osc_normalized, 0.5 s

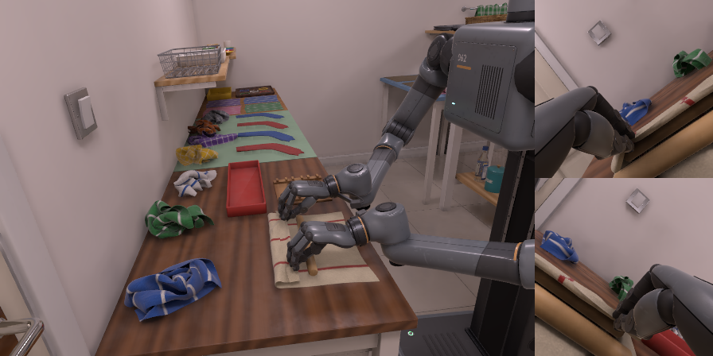R 578 -52 835, 64 1 -77, 77 2 64, 0, tips 15 40 124, 24 49 124, 6 50 125, -13 48 121. L 576 147 838, 64 2 -77, -77 -2 -64, 0, tips 15 -40 125, 24 -51 125, 6 -50 125, -13 -48 121. Base. Camera 632 783 1325, -1 -91 -41, -100 5 -8

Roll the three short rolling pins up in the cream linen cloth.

[-0.004, 0.000, -0.003, 0.000, 0.000, 0.000, 1.00, 0.000, 0.000, 0.000, 0.000, 0.000, 0.000, 0.000, 0.000, 0.000, 0.000, 0.000, 0.000, -0.006, 0.005, 0.002, 0.000, 0.000, 0.000, 1.00, 0.000, 0.000, 0.000, 0.000, 0.000, 0.000, 0.000, 0.000, 0.000, 0.000, 0.000, 0.000, 0.000, 0.000, 0.000]
